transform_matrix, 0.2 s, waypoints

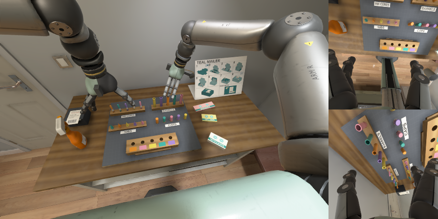R 667 -146 254, 9 25 -97, -94 34 0, 126, tips 0 -76 145, 23 100 131, 0 74 147, -23 100 131. L 467 132 360, 0 0 -100, 0 -100 0, 126, tips 0 76 145, 23 -103 129, 0 -74 147, -23 -103 129. Base. Camera 131 -13 712, 62 -11 -78, -17 -98 0
right matrix: -0.333 -0.939 0.087 0.667 -0.906 0.344 0.247 -0.146 -0.262 0.003 -0.965 0.254; gripper: 0.126; thumb: 0.000 -0.076 0.145; index: 0.023 0.100 0.131; middle: 0.000 0.074 0.147; ring: -0.023 0.100 0.131
left matrix: 1.000 0.000 -0.002 0.467 0.000 -1.000 0.001 0.132 -0.002 -0.001 -1.000 0.360; gripper: 0.126; thumb: 0.000 0.076 0.145; index: 0.023 -0.103 0.129; middle: 0.000 -0.074 0.147; ring: -0.023 -0.103 0.129
base: 0.000 0.000 0.000

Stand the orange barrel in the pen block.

right matrix: -0.333 -0.939 0.087 0.671 -0.906 0.344 0.247 -0.147 -0.262 0.003 -0.965 0.247; gripper: 0.120; thumb: 0.000 -0.069 0.145; index: 0.023 0.103 0.129; middle: 0.000 0.067 0.147; ring: -0.023 0.103 0.129
left matrix: 0.998 0.061 -0.013 0.476 0.061 -0.998 -0.006 0.136 -0.013 0.005 -1.000 0.355; gripper: 0.120; thumb: 0.000 0.069 0.145; middle: 0.000 -0.067 0.147
